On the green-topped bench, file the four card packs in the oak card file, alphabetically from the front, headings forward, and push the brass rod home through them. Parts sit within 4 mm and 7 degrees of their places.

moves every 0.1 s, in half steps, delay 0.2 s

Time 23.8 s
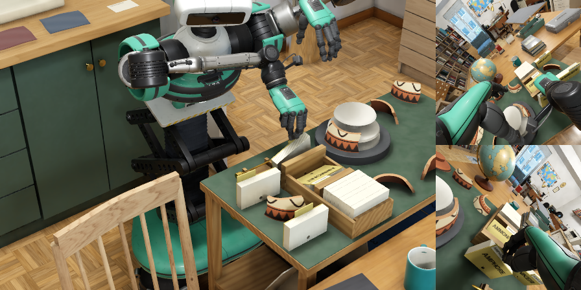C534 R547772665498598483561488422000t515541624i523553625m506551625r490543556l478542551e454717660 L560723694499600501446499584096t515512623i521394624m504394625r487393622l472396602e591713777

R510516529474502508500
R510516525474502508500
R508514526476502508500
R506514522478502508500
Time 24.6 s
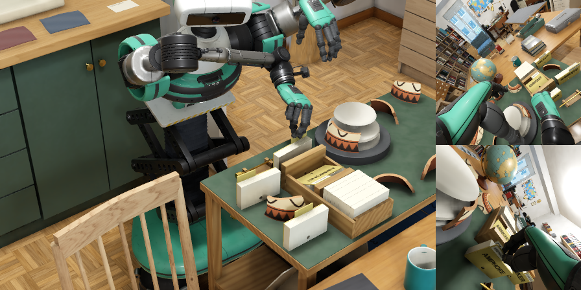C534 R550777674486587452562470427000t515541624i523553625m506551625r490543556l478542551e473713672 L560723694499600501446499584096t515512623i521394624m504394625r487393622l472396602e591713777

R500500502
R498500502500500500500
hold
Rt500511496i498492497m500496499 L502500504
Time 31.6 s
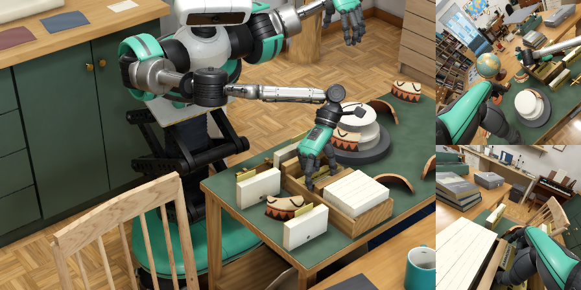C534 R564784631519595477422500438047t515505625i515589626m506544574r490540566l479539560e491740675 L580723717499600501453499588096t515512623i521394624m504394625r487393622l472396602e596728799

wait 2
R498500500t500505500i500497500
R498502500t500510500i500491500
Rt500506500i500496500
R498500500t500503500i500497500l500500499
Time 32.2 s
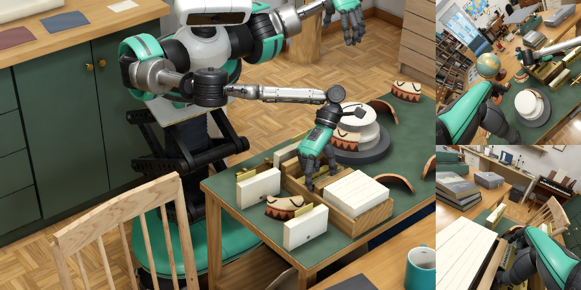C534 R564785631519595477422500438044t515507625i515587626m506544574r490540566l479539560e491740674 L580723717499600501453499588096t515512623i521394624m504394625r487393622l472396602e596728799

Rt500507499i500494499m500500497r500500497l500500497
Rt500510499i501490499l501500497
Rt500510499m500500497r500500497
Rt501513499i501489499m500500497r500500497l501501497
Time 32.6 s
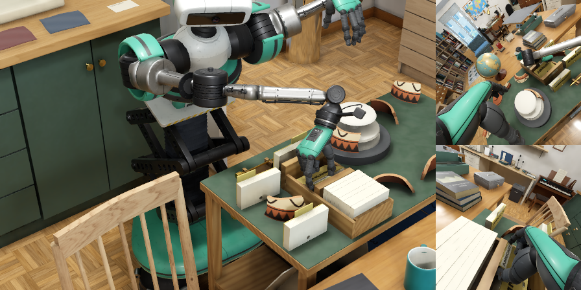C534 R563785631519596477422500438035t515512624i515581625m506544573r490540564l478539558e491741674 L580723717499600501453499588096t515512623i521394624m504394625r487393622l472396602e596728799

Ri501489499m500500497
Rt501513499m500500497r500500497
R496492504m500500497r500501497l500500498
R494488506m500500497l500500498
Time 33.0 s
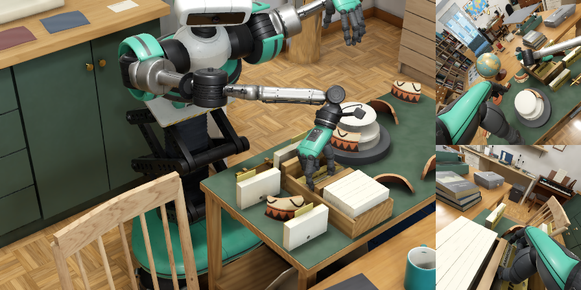C534 R563785631519596477422500438033t515514624i515580625m506544569r490540561l479540555e491741674 L580723717499600501453499588096t515512623i521394624m504394625r487393622l472396602e596728799

R489482511
R487478515m500500497r500501498l500501498
R481474521
R478476526
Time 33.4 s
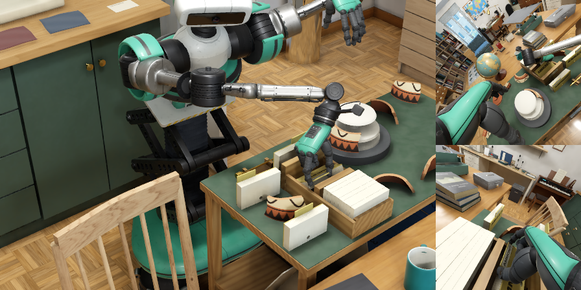C534 R562783633519595477422500438033t515514625i516580625m506544566r490541558l479540553e490739673 L580723717499600501453499588096t515512623i521394624m504394625r487393622l472396602e596728799

R476478528t500511499i500491499m500501499r500501499l500501499
R474480530t500510499i500492499
R474484530t501507499i500496500r499501499
R474490530t501504499i500499500m500500501r500501500l501500501e479476489
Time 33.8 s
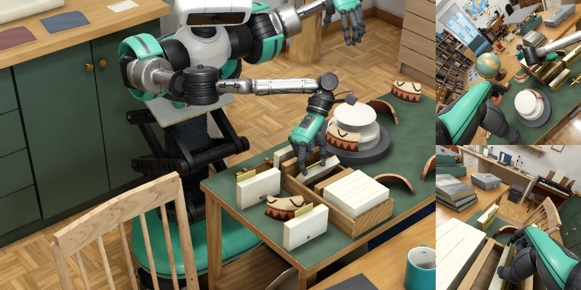C534 R558778638519595477422500438031t515515625i515577625m506544563r490542557l478542551e485736669 L580723717499600501453499588096t515512623i521394624m504394625r487393622l472396602e596728799

R476494530t499500500i500501500m500500502r500500502l501499502e478466496
R476498528t499494501i499505501m500499511r500498510l501497509e484468497
R480500526e486478497
Ri500504500e494490498
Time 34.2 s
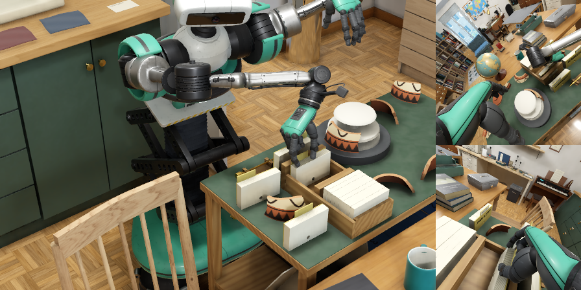C534 R553776644519595476422500438025t516520624i515574625m506544565r490542558l479541552e480731667 L580723717499600501453499588096t515512623i521394624m504394625r487393622l472396602e596728799

R496498504t500498500
hold
hold
R502498498t500499500
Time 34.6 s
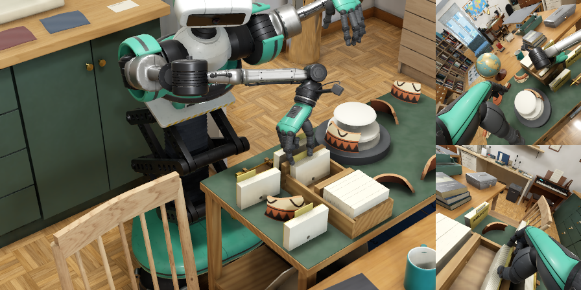C534 R551777646519595477422500438031t515515625i515579625m506544574r490540566l479539560e478728667 L580723717499600501453499588096t515512623i521394624m504394625r487393622l472396602e596728799

R506500494t500493500i500506500e504490506
R507498491t500488500i500512500e507488510
R507496489t500486500i500514500e505488512
R507490491e505490510
R506486494e505486512
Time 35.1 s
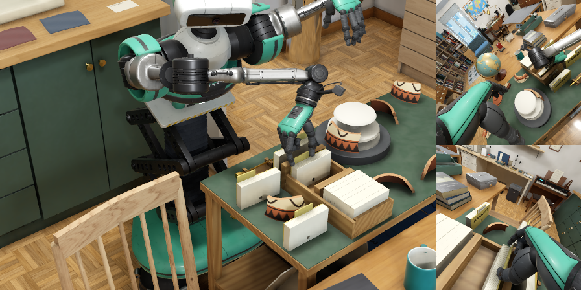C534 R552777645518596477422500438040t515509625i515584625m506544574r490541566l479539560e479727668 L580723717499600501453499588096t515512623i521394624m504394625r487393622l472396602e596728799

R504472496e501474516
R500460500t500499500
R496458504
R496464504
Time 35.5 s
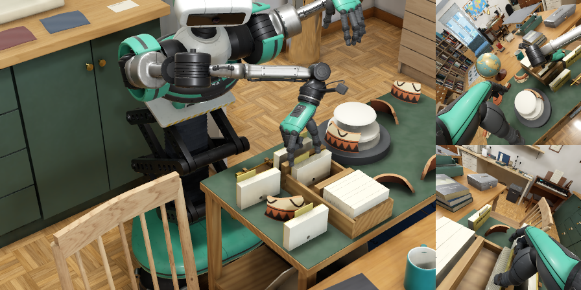C534 R553774644518596477422500438054t515500625i515594625m506544574r490541566l479539560e480724670 L580723717499600501453499588096t515512623i521394624m504394625r487393622l472396602e596728799

R498480500
R498492500
hold
hold
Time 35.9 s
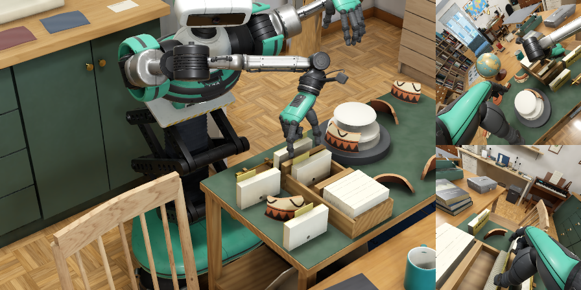C534 R553767644519595477422500438055t515499625i515594625m506544574r490541566l479539560e480720672 L580723717499600501453499588096t515512623i521394624m504394625r487393622l472396602e596728799

hold
Ri500501500m500500501
Rt500497500i502504501m500501512
Rt500493500i505508500m499509532
Rt500491499i506510499m499538547
Rt500492499i506507499m500559538
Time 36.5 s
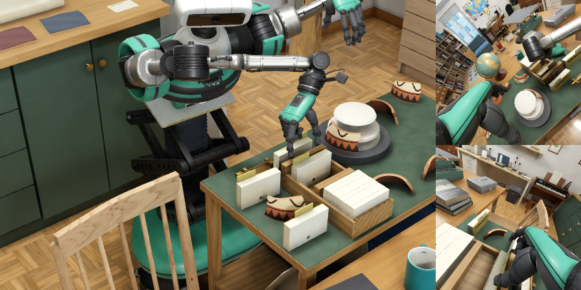C534 R553767644519595477422500438058t515497625i516597626m506543581r490541566l479539560e479720672 L580723717499600501453499588096t515512623i521394624m504394625r487393622l472396602e596728799

Ri504504499m501553519
Rm501527502
Rm501510499
hold
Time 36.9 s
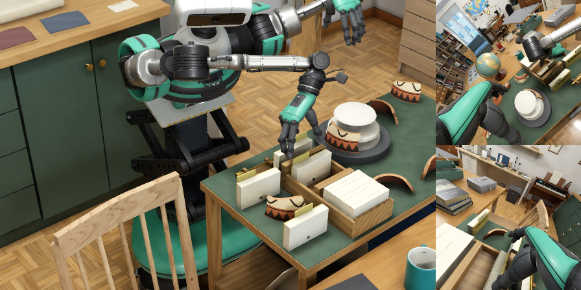C534 R553767644519595477422500438096t515489623i523605624m506601626r490541566l479539560e479720672 L580723717499600501453499588096t515512623i521394624m504394625r487393622l472396602e596728799

hold
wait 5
R500500502500492502500t500506501i500496501m500498500
R500500502500484504500t500511501i500490501m500493500
R500498502500474504500t500515501i500486501m500488500
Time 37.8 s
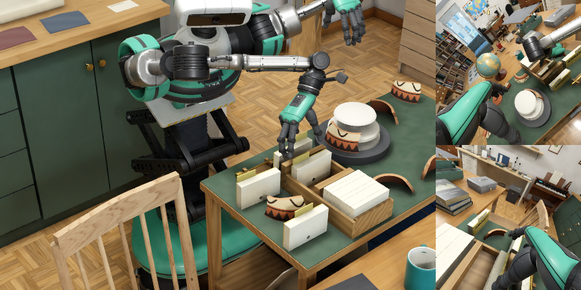C534 R553767644519595477422500438096t515488623i523606624m506606625r490541566l479539560e479720672 L580723717499600501453499588096t515512623i521394624m504394625r487393622l472396602e596728799

R500498502500468506500t500513500i500488500m500488500
R500500502501466508500t500512500i500489500m500488500
R500500502501466508500t500513500i500489500m500488500
R502500504500466506500t500516500i500489500m500488500
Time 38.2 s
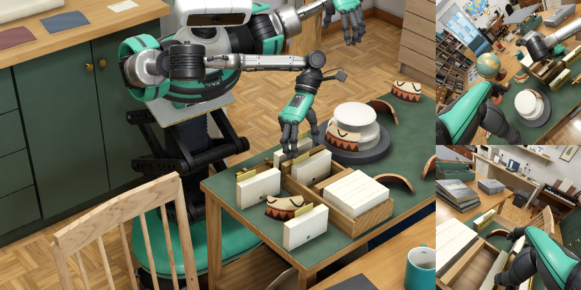C534 R553767645519596480433498426076t515503624i523592626m506595625r490541566l479539560e476719670 L580723717499600501453499588096t515512623i521394624m504394625r487393622l472396602e596728799

R502498502500466506500t500513500i500489500m500488500
R500500502503466508500t500510500i500488500m500488500
R500500502503466508500t500502500i500495500m500489500
R500500504500466506500t500502500i500495500m500495500
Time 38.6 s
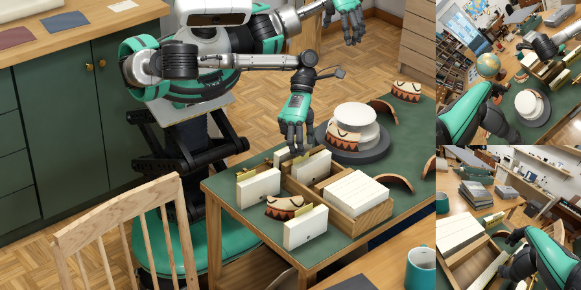C534 R553767645518597485452495412045t515519624i523578626m506580625r490541566l479539560e472718668 L580723717499600501453499588096t515512623i521394624m504394625r487393622l472396602e596728799

R502500504500466506500t500499500m500499500
R500500502500468506500t500505499i500495499m500499499r500500499l500500499
R500500502501466508500t500501500i500499500m500499500r500499500
R500498504501466508500t500505499i500497499m500497499r500500499
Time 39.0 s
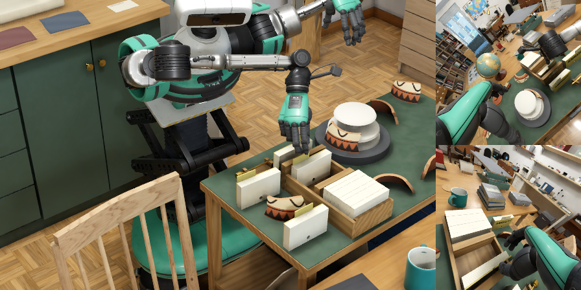C534 R554768646516598490475494403033t515523624i523571626m506571625r490541566l479539560e467717665 L580723717499600501453499588096t515512623i521394624m504394625r487393622l472396602e596728799

R502498504500466506500t500499500i500501500m500499500r500500501l500500501
R502500504500466506500l500500501
R502502502501466508500
R502500502503466508500
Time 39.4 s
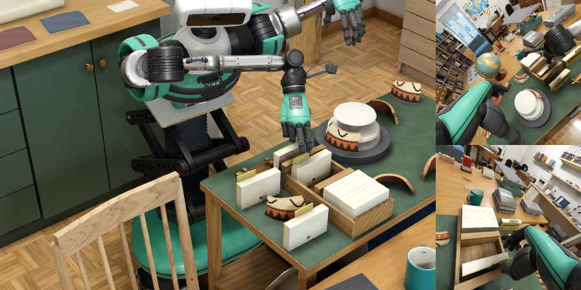C534 R554767647513599493498493400027t515526624i523568625m506569625r490540566l479539559e463717663 L580723717499600501453499588096t515512623i521394624m504394625r487393622l472396602e596728799

R500500502502466506500
R500500504500466506500
R502500504500466506500
R502500504501466508500
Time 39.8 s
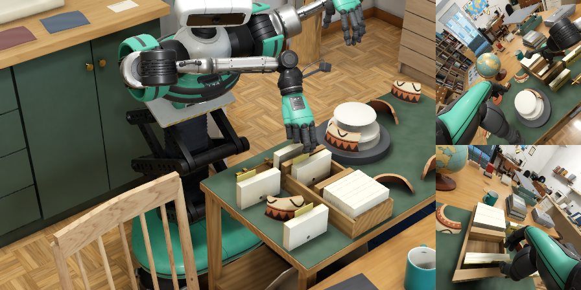C534 R554768647509600497522495403030t515525624i523569625m506569625r490540566l478539560e459718661 L580723717499600501453499588096t515512623i521394624m504394625r487393622l472396602e596728799

R502500502501468508500e488502495
R502500504500468506500
R502500504502468506500
R500500502502474506500
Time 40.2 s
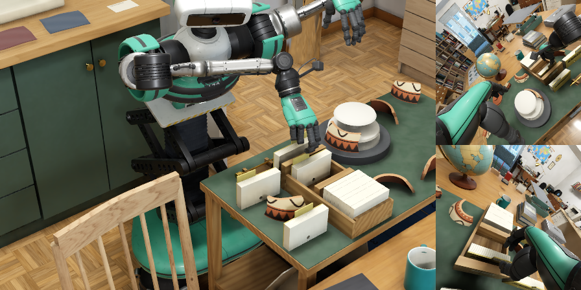C534 R554768648504600499545497411030t515525624i523569625m506569625r490540566l478539560e455719659 L580723717499600501453499588096t515512623i521394624m504394625r487393622l472396602e596728799

R500500500500482504500
R500498502500490500500
R500500502500496500500
hold
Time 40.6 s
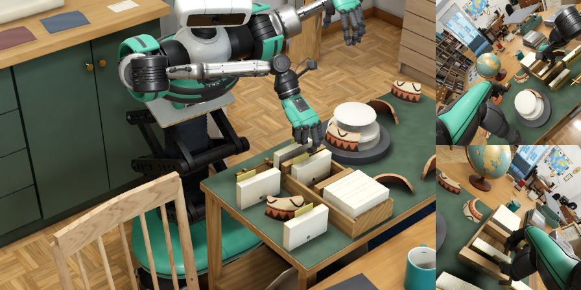C534 R555768648500600500560500420030t515525624i523569625m506569625r490540566l478539560e454720658 L580723717499600501453499588096t515512623i521394624m504394625r487393622l472396602e596728799

hold
hold
hold
R500498502
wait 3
R498518502t500504500i500496500m500496500
R498536502
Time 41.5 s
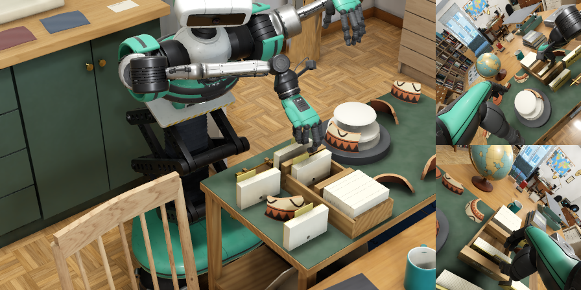C534 R555768649500600500562500421030t515525624i523569625m506569625r490540566l478539560e453721658 L580723717499600501453499588096t515512623i521394624m504394625r487393622l472396602e596728799

R496546502i500496500m500496500
R496538500t500503500i500496500m500496500
R498522500t500503500i500496500m500496500
Ri500496500m500496500
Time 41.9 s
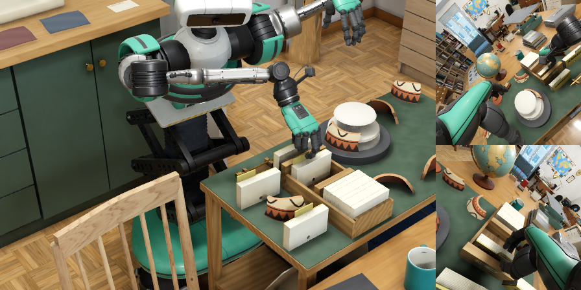C534 R554775649500600500562500421022t515528624i523565625m506565625r490540566l478539560e453723657 L580723717499600501453499588096t515512623i521394624m504394625r487393622l472396602e596728799

Rt500503500i500496500m500496500
Rt500503500i500496500m500496500
Rt500503500i500496500m500496500
Rt500503500i500496500m500496500
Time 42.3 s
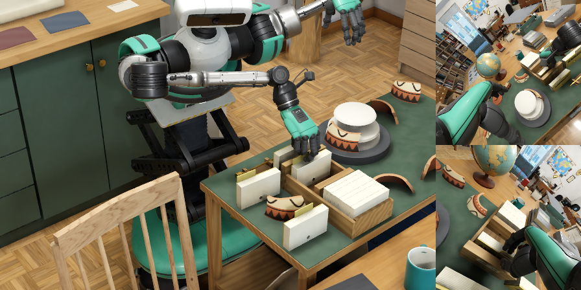C534 R554777649500600500562500421014t515531624i523560625m506560625r490540566l478539560e453724656 L580723717499600501453499588096t515512623i521394624m504394625r487393622l472396602e596728799

Rt499503500i500496500m500496500
Rt499503500i500495500m500496500
Rt500504500i500495500m500496500
Rt500504500i500496500m500496500
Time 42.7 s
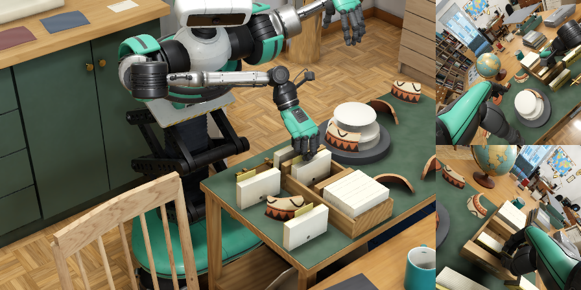C534 R554777649500600500562500421006t515535624i524555625m506555625r490540566l478539560e453724656 L580723717499600501453499588096t515512623i521394624m504394625r487393622l472396602e596728799

Rt500504500i500498500
Rt501505499i499497499m500498499r500500499l501500499
R498496500t501511496i498494497m500496497r500500497l501500497
R498492500t502516493i498491496m499493495
R498486504i498492496m499493496r500500497
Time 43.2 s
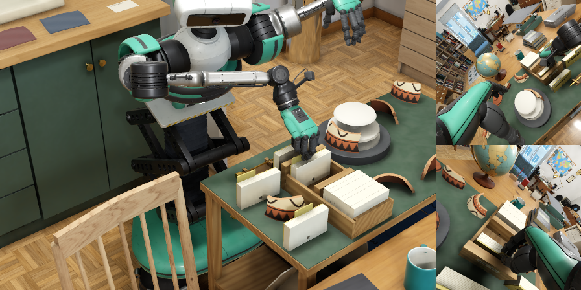C534 R554777649500600500562500421000t515537625i524552626m506552626r490540566l478539560e453724656 L580723717499600501453499588096t515512623i521394624m504394625r487393622l472396602e596728799

R499484508t502516494i498491497m499492496r500500497l501501497
R495490510
R493498511r500500497
R494506506r500500497l500500498
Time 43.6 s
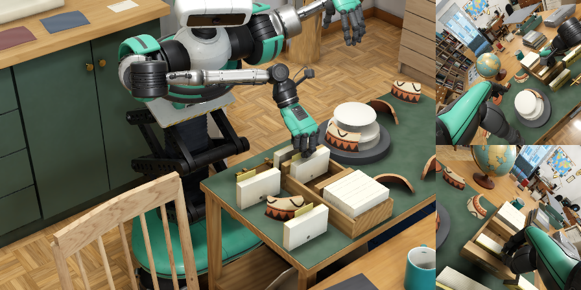C534 R554775650500600500562500421000t515539623i524552625m506552624r490540563l479539557e453723657 L580723717499600501453499588096t515512623i521394624m504394625r487393622l472396602e596728799

R496510504
R496512504r500501497l500500498
R498510502
hold
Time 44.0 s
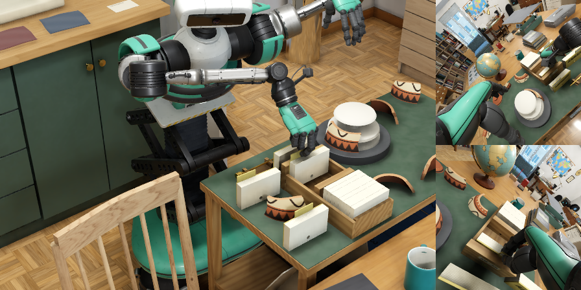C534 R553775651500600500562500421000t515539624i524552626m506552625r490540559l479540554e452723657 L580723717499600501453499588096t515512623i521394624m504394625r487393622l472396602e596728799

R498504502i497490496r500501498l500501499
hold
hold
R502498498502500502500i498490496r499501499l500501499
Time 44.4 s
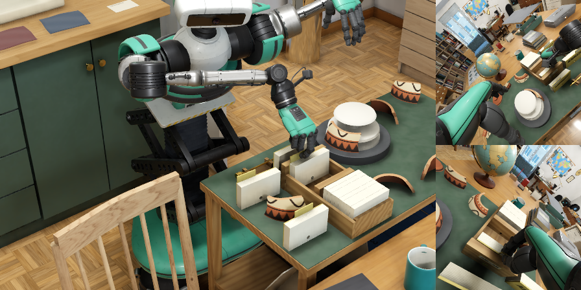C534 R553777651500600500562499421000t515539624i523552626m506552625r490542557l479541552e452723656 L580723717499600501453499588096t515512623i521394624m504394625r487393622l472396602e596728799

R506492494504500504500
R508488493506500506500
R504486496506500506500
R500488498
R498494500
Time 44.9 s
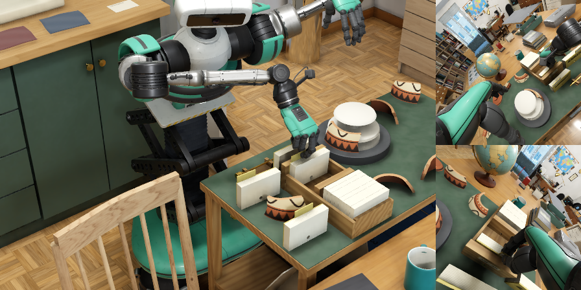C534 R554776650498600502562503421000t515539624i524551626m506552625r490542556l478542551e454724657 L580723717499600501453499588096t515512623i521394624m504394625r487393622l472396602e596728799

R498500502
R498508502
R498512502
R498512502
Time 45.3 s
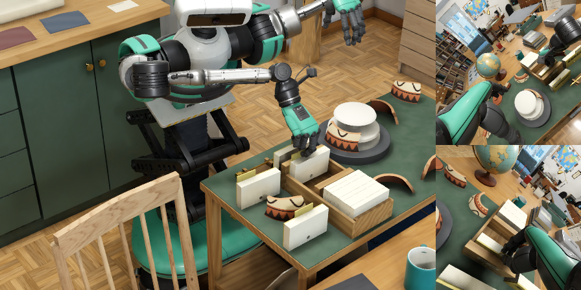C534 R554775650497600504562505421000t515539624i524551626m506552625r490542556l478542551e454723657 L580723717499600501453499588096t515512623i521394624m504394625r487393622l472396602e596728799

hold
hold
Rt501516494m499494497r500501500
hold
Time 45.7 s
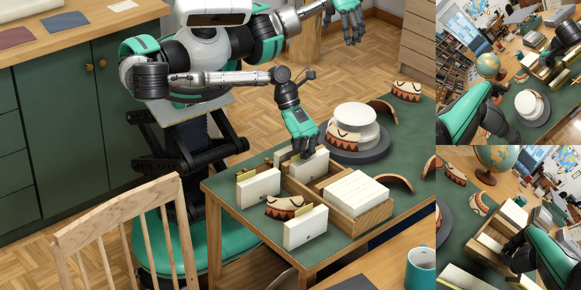C534 R554777650497600504562505421000t515538624i524551626m506551624r490542556l478542551e454724656 L580723717499600501453499588096t515512623i521394624m504394625r487393622l472396602e596728799

hold
Rt501508497i499495498m500497498
R500500500t501500500i500499500m501500500r500499500
R500494500t500499500i500501500m501501500
R500484500t500499500i500502500m500502500
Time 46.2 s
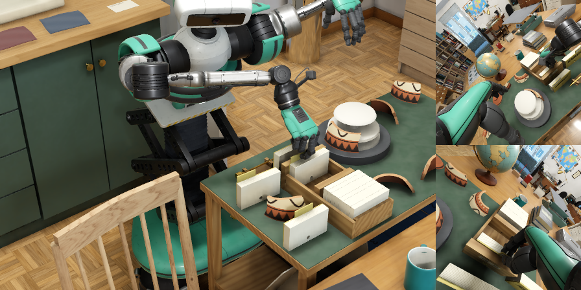C534 R554777650497600504562505421000t515538624i524551626m506552624r490543556l478542551e454724656 L580723717499600501453499588096t515512623i521394624m504394625r487393622l472396602e596728799

R500460504t500499500i500503500m500502500e499482508
R499440514t500498500i500504500m500503500e499474512
R492450551498498498500t500492500i500511500m500510501r500500503l500499503e495468514
R486476585496498496500t500487500i499510499m500515500r500499504
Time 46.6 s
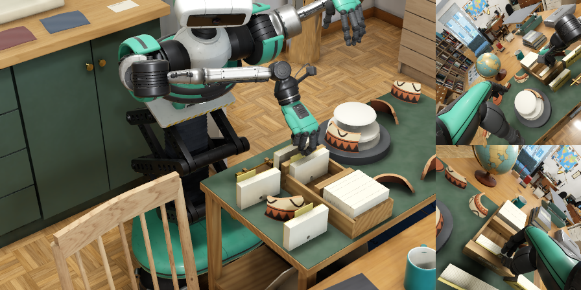C534 R554772651497600504562505421004t515536624i524554626m506554625r490542556l478542551e454723657 L580723717499600501453499588096t515512623i521394624m504394625r487393622l472396602e596728799

R482498606496496496500t500490500i500512500r500498508l501498506
R483506601496498496500t500495500i500508500m500507500
R489518573498498498500l500500503
R493526541r500500502l500500502
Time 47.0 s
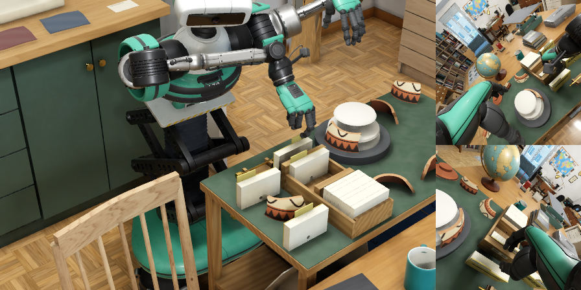C534 R551768667499600501563501423028t515524624i523566625m506568625r490540562l478540555e453717660 L580723718499600501453499588096t515512623i521394624m504394625r487393622l472396602e596728799

R497522514500500500500r500500502l500500502
hold
hold
hold
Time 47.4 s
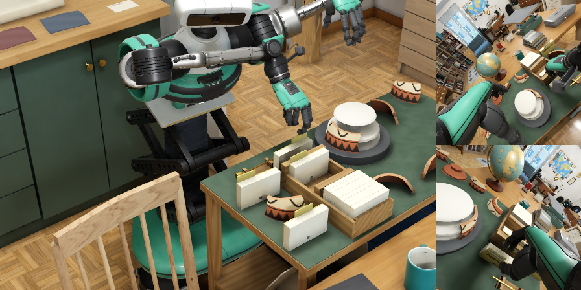C534 R550772675500600500563500423030t515524624i524569625m506569625r490540565l478539559e455716661 L580723717499600501453499588096t515512623i521394624m504394625r487393622l472396602e596728799

R500518498t500503500i500497500m500498500
R500536496502498500500t500505500i500495500m500495500
R498544496t500505500i500495500
R500534496t500505500i500494500m500495500
R498522498t500504500i500495500m500495500
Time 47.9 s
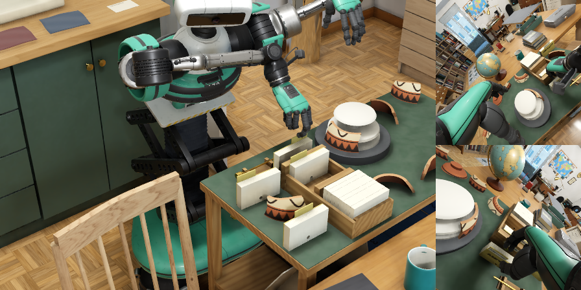C534 R550775674500600500564500423026t515526624i524567626m506567625r490540566l478539559e455718660 L580723718499600501453499588096t515512623i521394624m504394625r487393622l472396602e596728799

Rt500504500i500494500m500495500
Rt500504500i500494500m500495500
R500498500t500504500i500494500m500495500
Rt500504500i500494500m500495500
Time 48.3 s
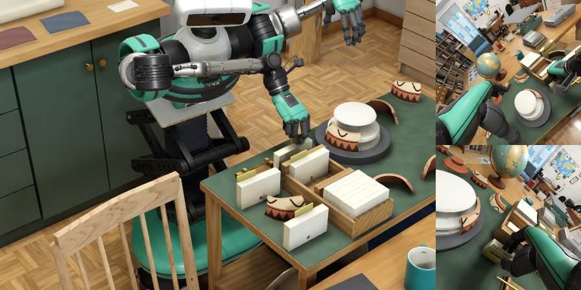C534 R550780674500600501564500423014t515532624i524560626m506561625r490540566l478539559e455720659 L580723717499600501453499588096t515512623i521394624m504394625r487393622l472396602e596728799

Rt500505500i500494500m500495500
Rt500505500i500495499m500495500
Rt500505500i500497499m500496500
Rt500504498i499496498m500499499
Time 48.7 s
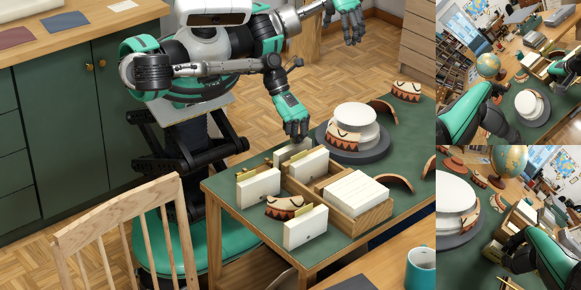C534 R550780674500600501564500423003t515536624i524554626m506555625r490540566l478539559e455720659 L580723717499600501453499588096t515512623i521394624m504394625r487393622l472396602e596728799

Rt501511496i498493498m500497498r500501498l501500498
Rt502516493i497490496m499494496r500500497
Rt502517494m499493496l501501497
Rt502517494i497490496m499492496r500500497
